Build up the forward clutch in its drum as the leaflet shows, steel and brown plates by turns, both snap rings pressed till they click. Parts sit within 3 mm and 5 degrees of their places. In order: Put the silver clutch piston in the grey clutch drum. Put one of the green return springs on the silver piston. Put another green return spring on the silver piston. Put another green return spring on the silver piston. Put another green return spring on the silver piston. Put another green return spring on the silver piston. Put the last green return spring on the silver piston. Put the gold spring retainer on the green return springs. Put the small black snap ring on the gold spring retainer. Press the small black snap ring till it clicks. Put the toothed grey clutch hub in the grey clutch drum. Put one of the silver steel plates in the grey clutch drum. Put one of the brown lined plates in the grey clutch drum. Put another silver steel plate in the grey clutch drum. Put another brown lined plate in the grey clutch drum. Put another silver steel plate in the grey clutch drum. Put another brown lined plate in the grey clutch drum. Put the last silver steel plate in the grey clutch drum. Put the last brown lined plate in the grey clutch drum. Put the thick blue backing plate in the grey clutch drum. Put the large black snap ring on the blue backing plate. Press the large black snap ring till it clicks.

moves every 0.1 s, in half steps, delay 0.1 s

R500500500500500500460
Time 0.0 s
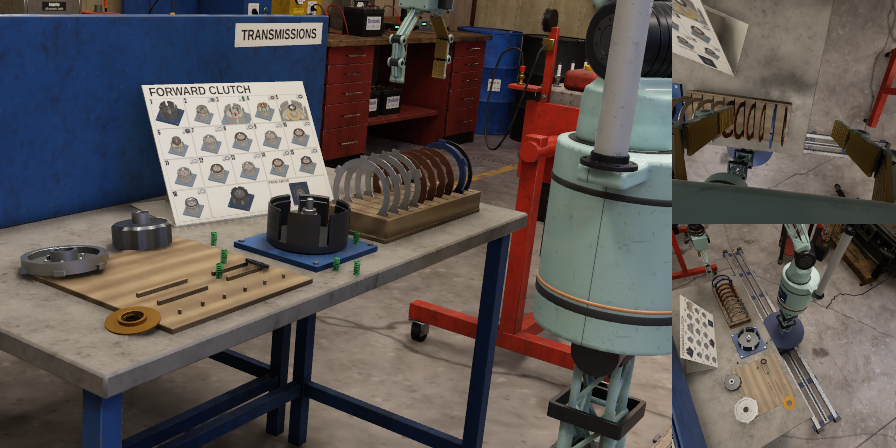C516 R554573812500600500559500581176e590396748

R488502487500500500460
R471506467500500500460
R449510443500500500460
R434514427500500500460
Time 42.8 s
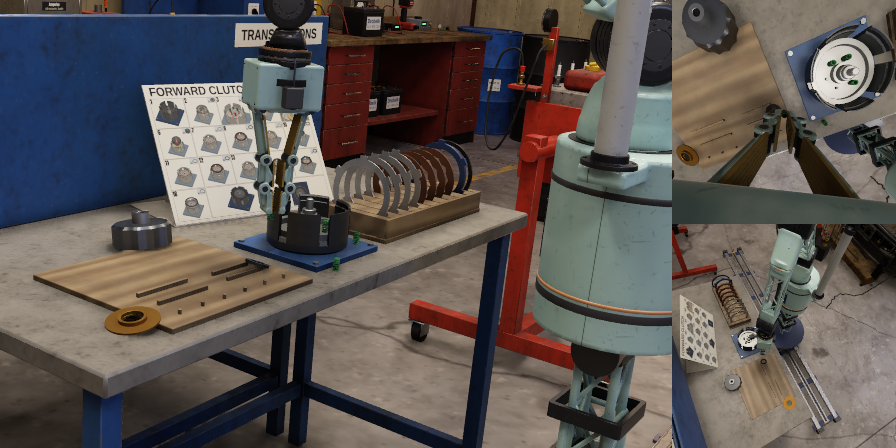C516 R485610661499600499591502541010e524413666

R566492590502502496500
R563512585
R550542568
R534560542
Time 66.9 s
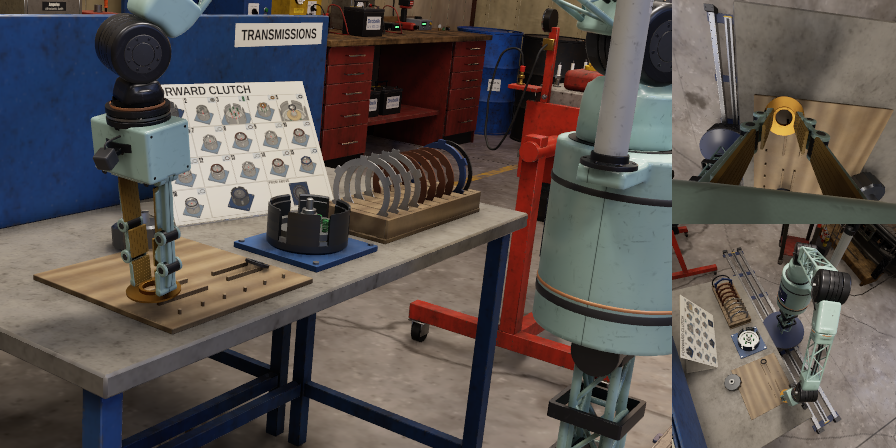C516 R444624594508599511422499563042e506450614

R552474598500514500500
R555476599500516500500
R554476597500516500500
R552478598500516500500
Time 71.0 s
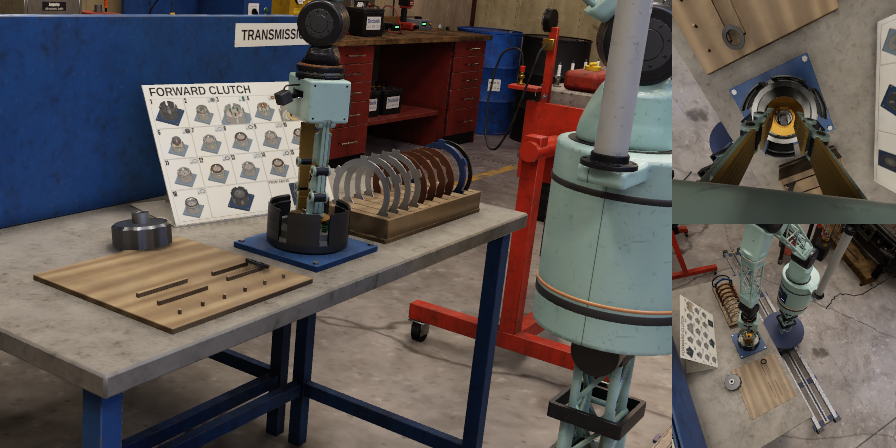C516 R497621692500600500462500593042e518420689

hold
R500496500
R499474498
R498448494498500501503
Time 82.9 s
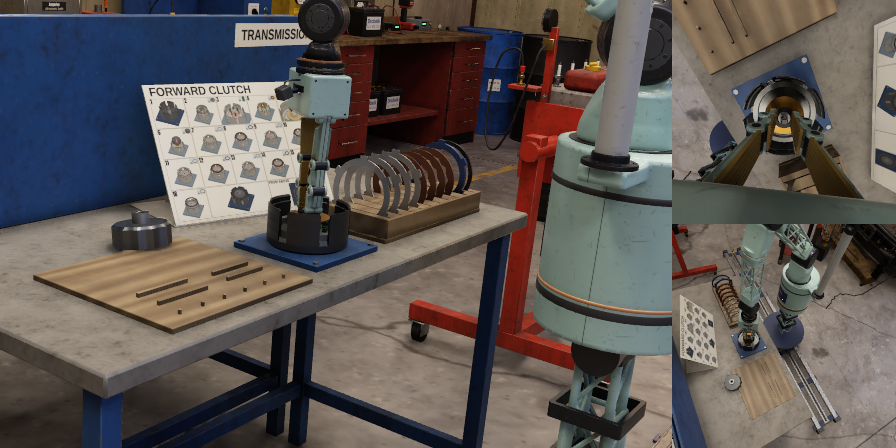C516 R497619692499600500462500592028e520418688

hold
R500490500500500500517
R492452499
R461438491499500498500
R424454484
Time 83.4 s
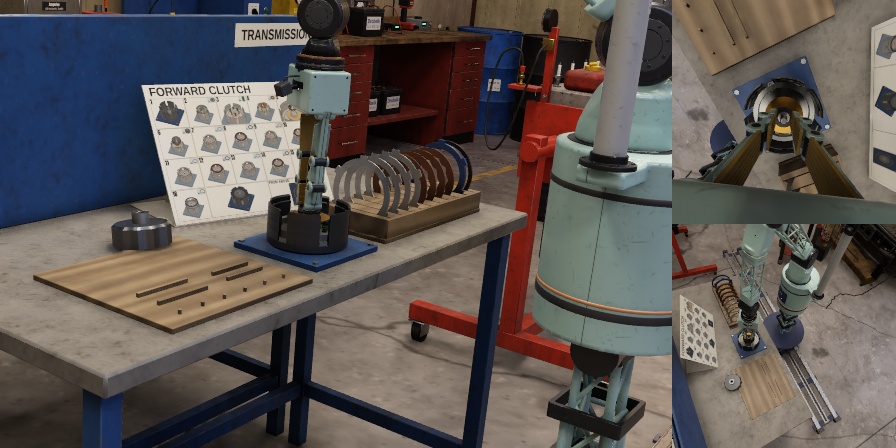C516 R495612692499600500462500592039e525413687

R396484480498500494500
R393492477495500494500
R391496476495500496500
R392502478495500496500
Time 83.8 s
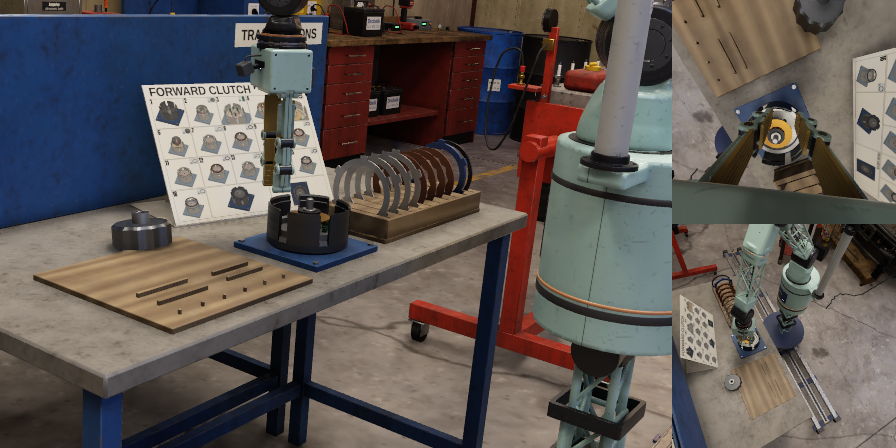C516 R474608687504600498462503592046e520418683

R393502477495500496500
R392504478496500498500
R391506476494500499500
R392508475494500499500
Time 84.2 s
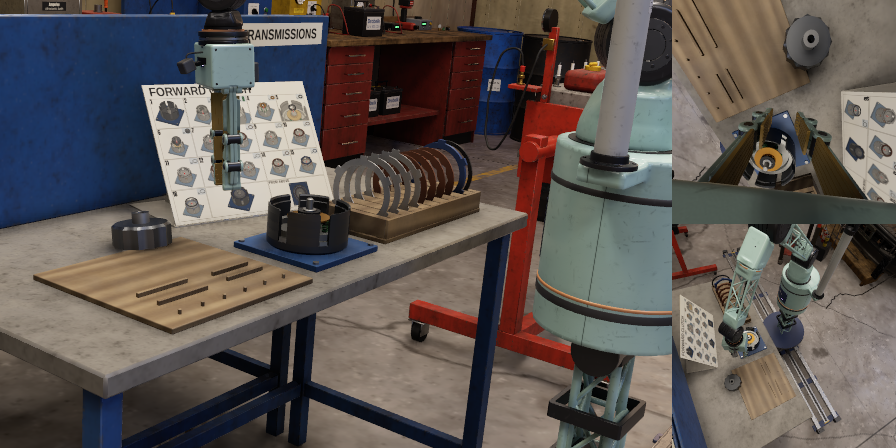C516 R449609682510599495462508592046e509429681

R395512478494500499500
R395512478496500498500
R401518481
R414522481497500502500
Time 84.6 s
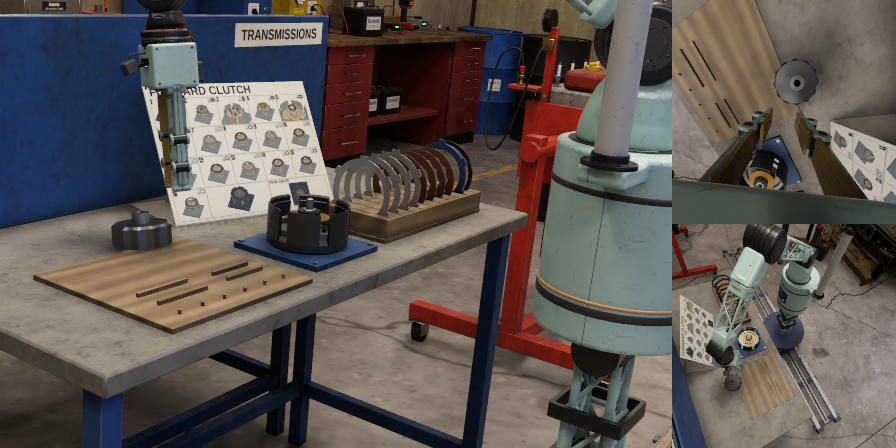C516 R427611678514599493462512592046e498444679

R443524487
R468526494
R490518497
hold
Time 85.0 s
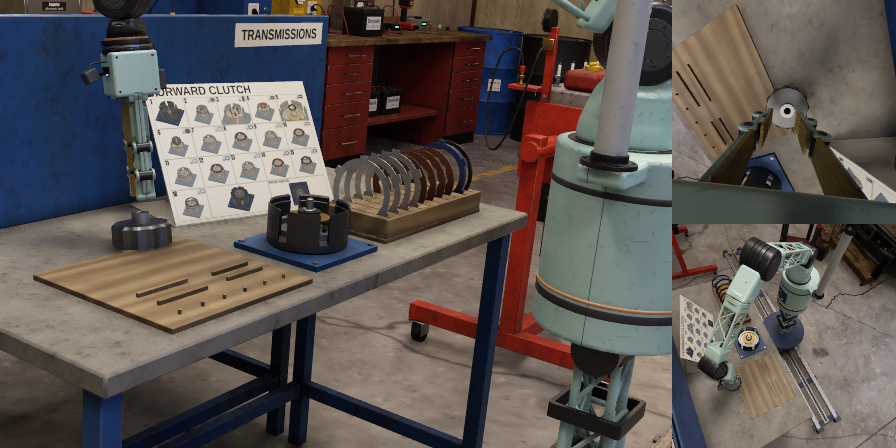C516 R419616676514599492462513591046e493452678

R501500502
hold
hold
hold
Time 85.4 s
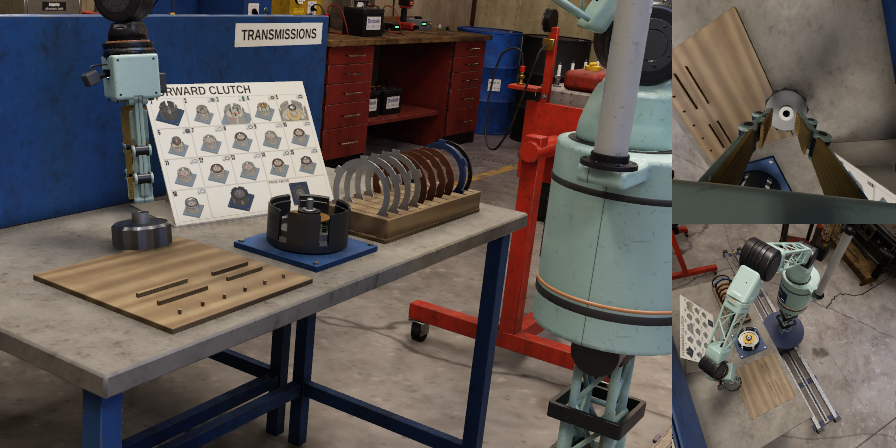C516 R419616676512599491462513592046e494451678

R500524500
R500548500
R500554500
R500536500
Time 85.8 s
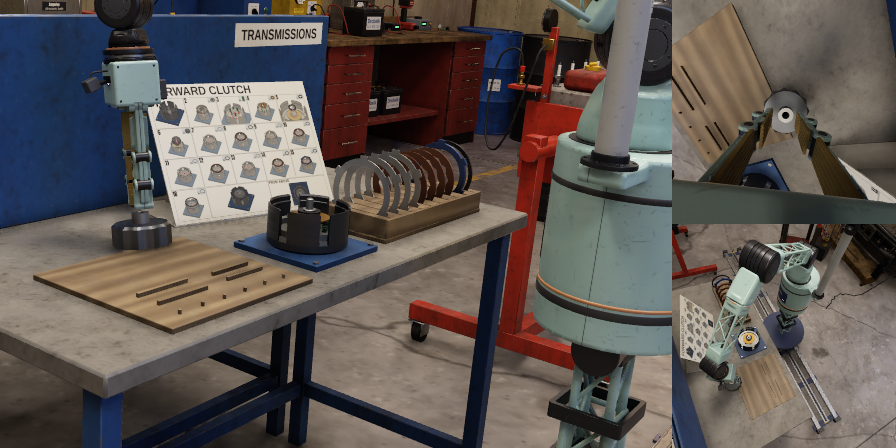C516 R419622676513599491462513592046e491456678

R500516500
hold
hold
R500498500500500500477
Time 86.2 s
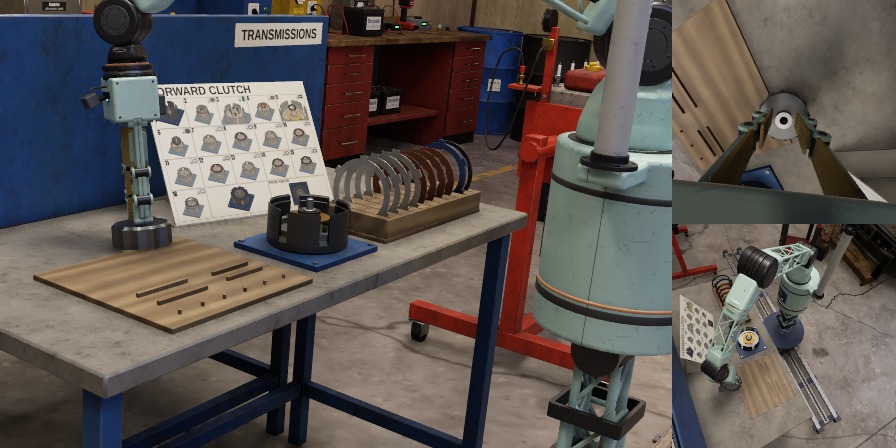C516 R419626676512599491462513592046e490457678

hold
hold
hold
hold
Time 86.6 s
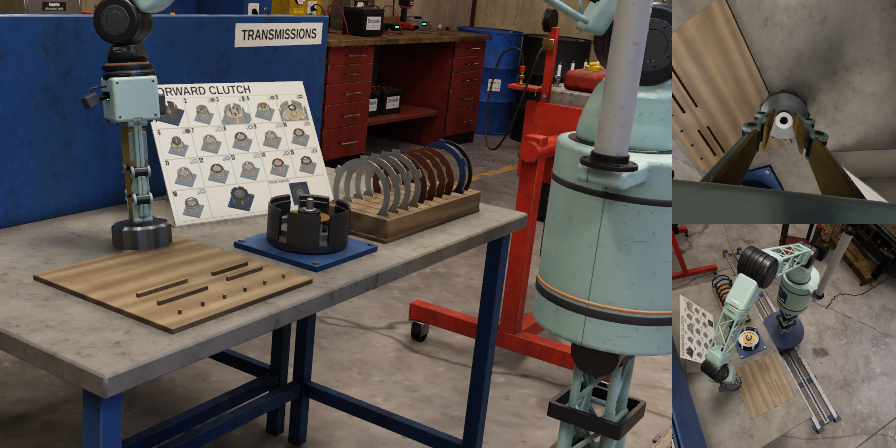C516 R419626676512599491462513592031e490457678

hold
R501496502
R508476501
R520450503501500502500
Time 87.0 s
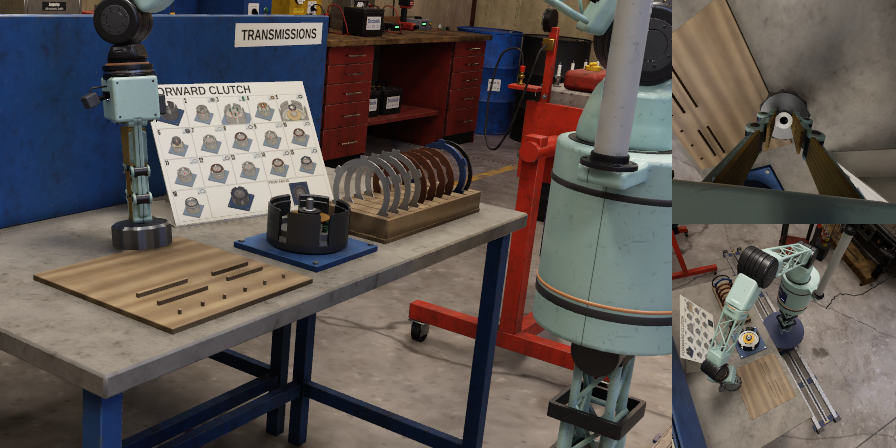C516 R419625676512599491462513592031e491456678

R547430510502502503500
R575426517502504503500
R595436522502506499500
R603446521502508499500
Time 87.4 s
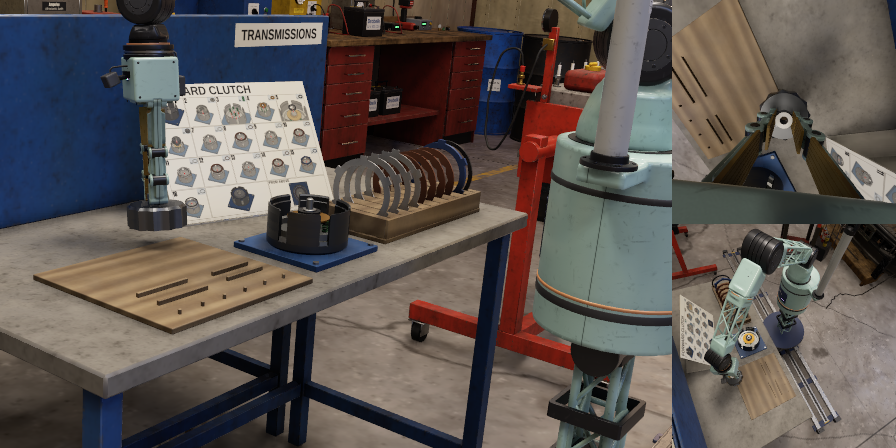C516 R431613678507599493463509593031e503437679

R603456521503508498500
R605458522503508498500
R603458521505506496500
R604462523503506498500
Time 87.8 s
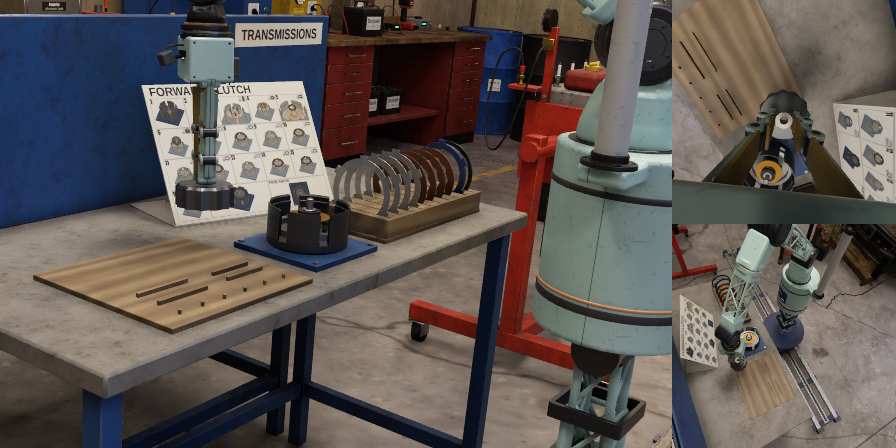C516 R453604683504600495469506595031e517420681

R605464522503508498500
R607466523504508499500
R607470521504506499500
R607476521503506498500
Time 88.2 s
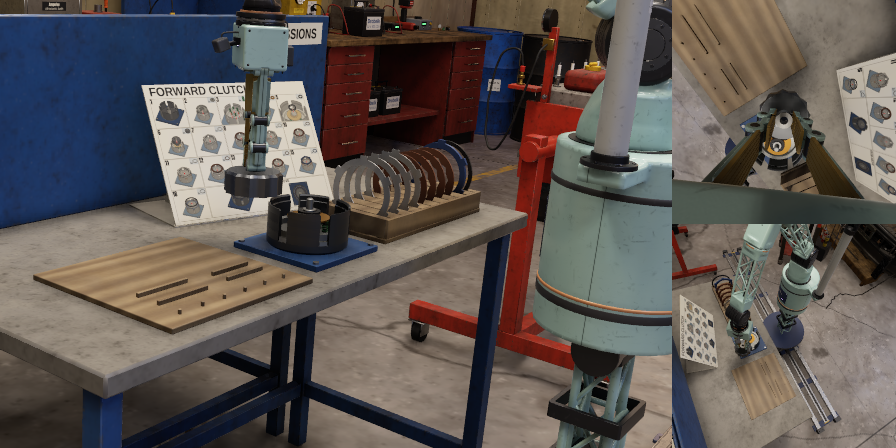C516 R475598688500600498474502596031e531407683

R600488521503506498500
R586502519502504496500
R557514513
R526522505501502494500
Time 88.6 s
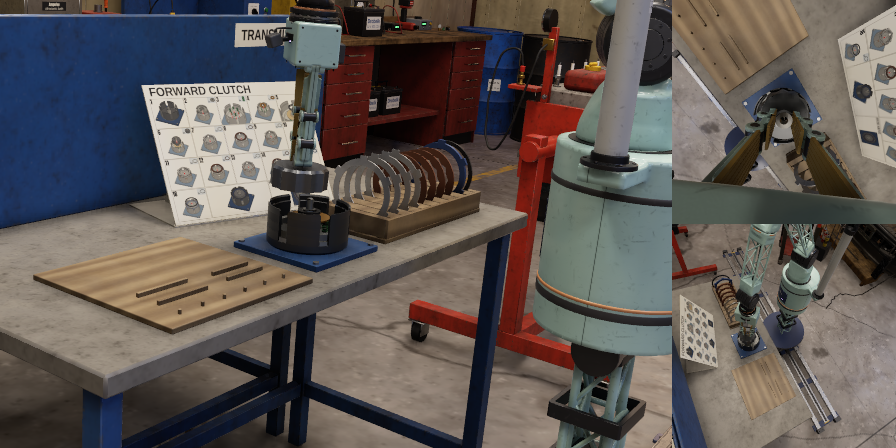C516 R496597692498600500477500597031e538402686

R507516500
R502506499
hold
hold
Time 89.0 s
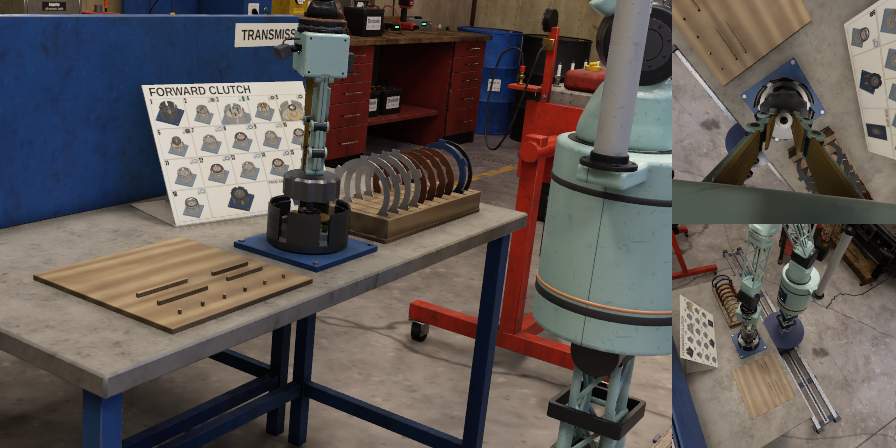C516 R497600692500600500478500598031e535404686

R500500500
R497508500
R497518500
R500526500
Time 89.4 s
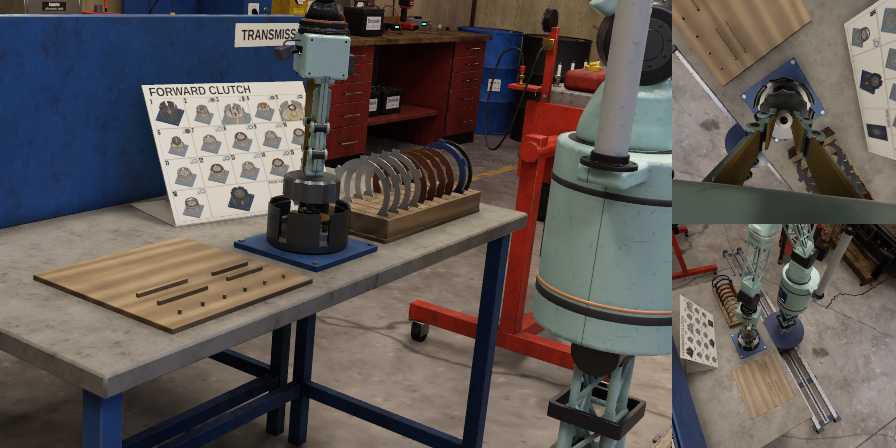C516 R496603692500600500478500598031e533406686

R500530500
R500534500
R500534500
R500534500
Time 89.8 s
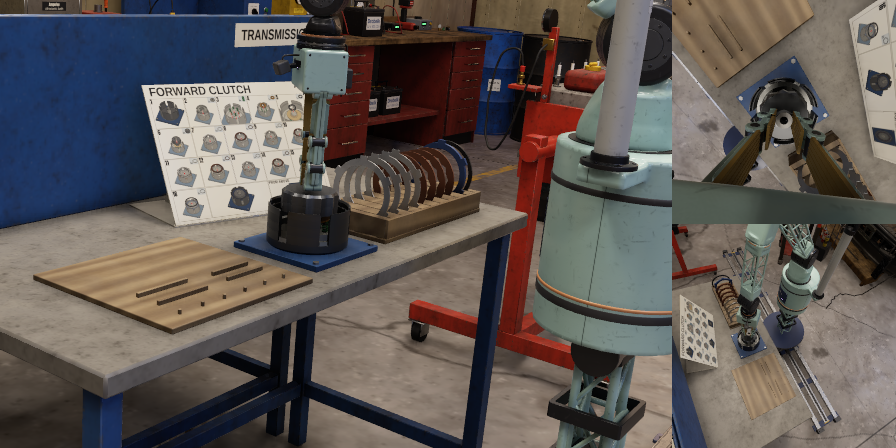C516 R497610692500600500478500598031e526412687

R502526499
R500520500
R500506500
hold
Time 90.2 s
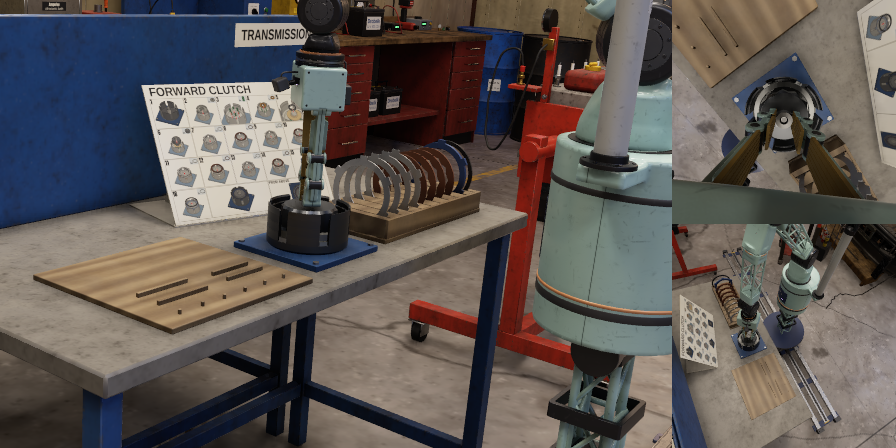C516 R496616692500600500478500597031e522416688

hold
hold
R502500499500500500510
R502500499500500500509
hold
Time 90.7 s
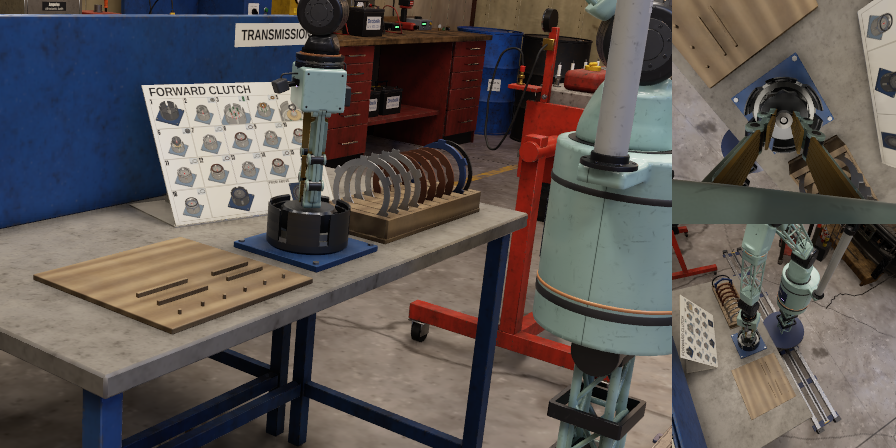C516 R496616692500600500478500598033e522416688

hold
R501498502500500500540
R500476503500500500540
R502454506500498500540
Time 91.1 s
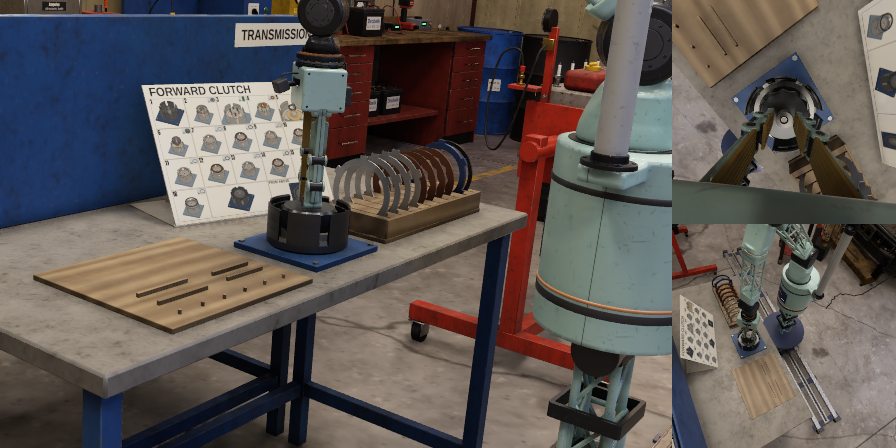C516 R497614692500600500478500597042e523415688

R518444524500488500540
R533452545500476500540
R540462558499470498540
R543470558499466498540
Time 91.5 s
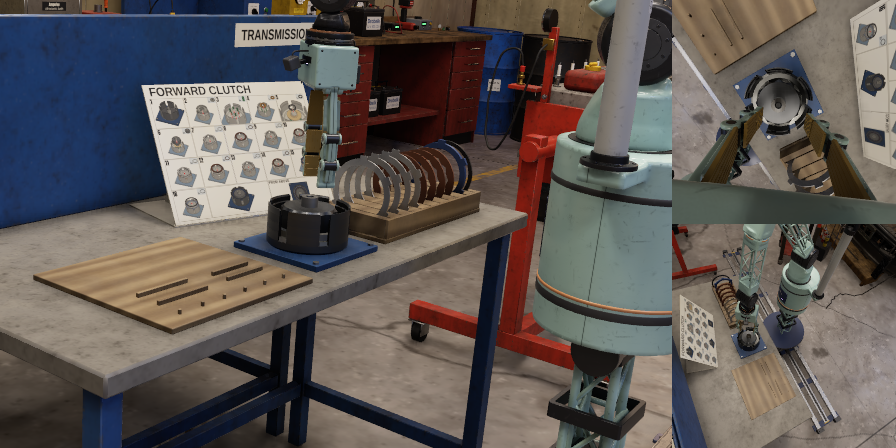C516 R503603702500600499461501592105e535406693

R543478558502466499540
R543480558502466499540
R543480558502466499530
R541482559503464498500
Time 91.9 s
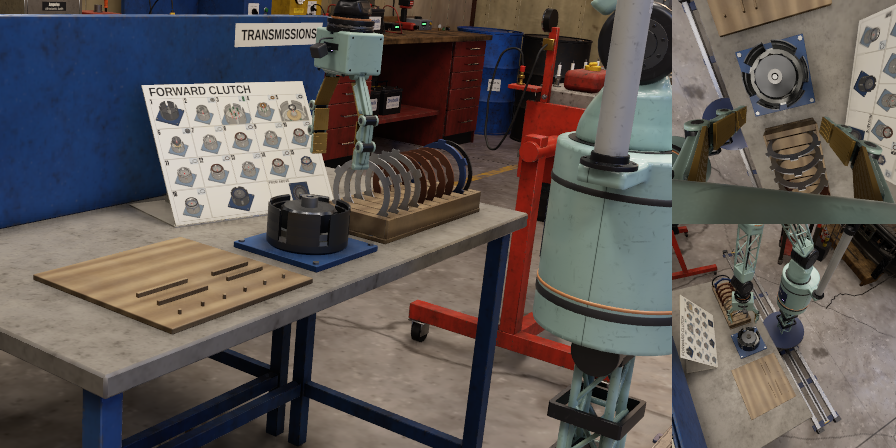C516 R511599712499600499441500581155e543401702

R543484558503464498500
R544486557502466496500
R543494558502472496500
R539502553502476499500
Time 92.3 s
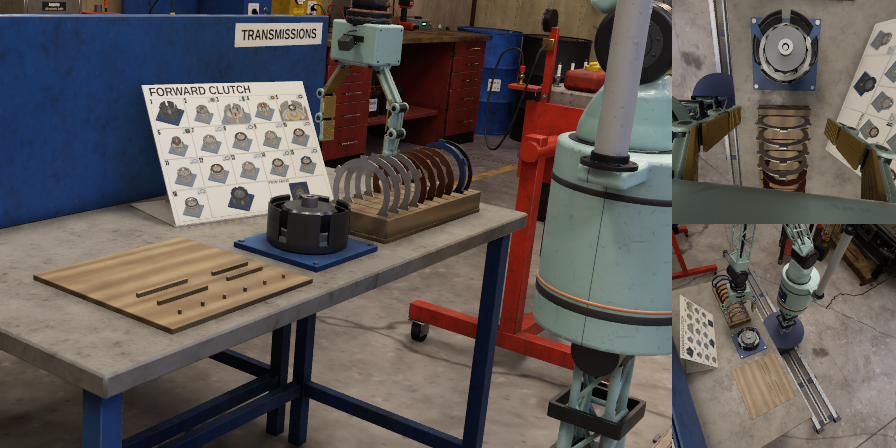C516 R521596726500600499422500562156e551399711

R527512537502486499500
R514518519503494498500
R505516506
hold
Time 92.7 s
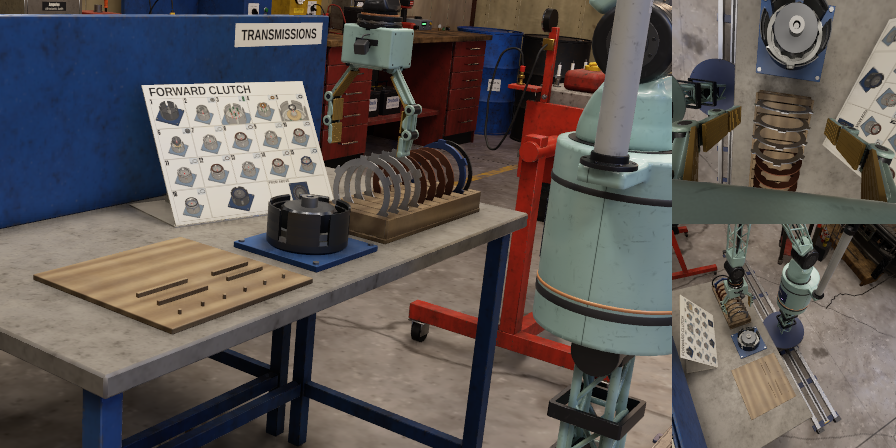C516 R524599730500600499418501558156e551400716

R500500500
hold
hold
hold
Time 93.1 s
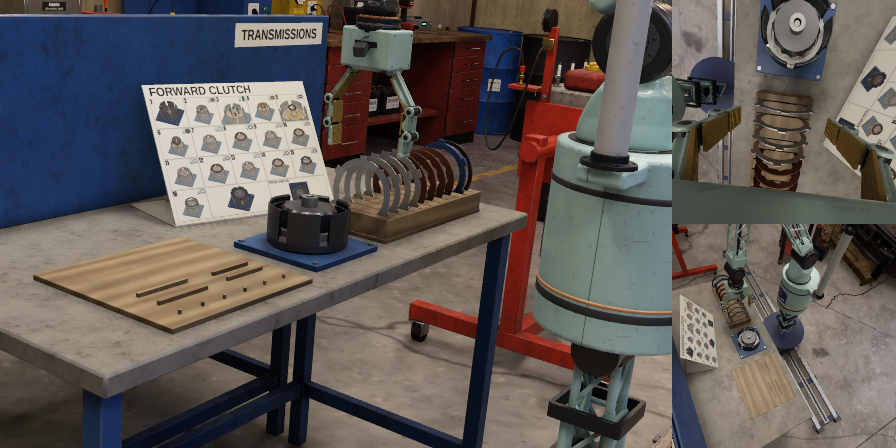C516 R524599730501600500419500558156e550401715

R500522500
R500546500
R498570501
R500580500
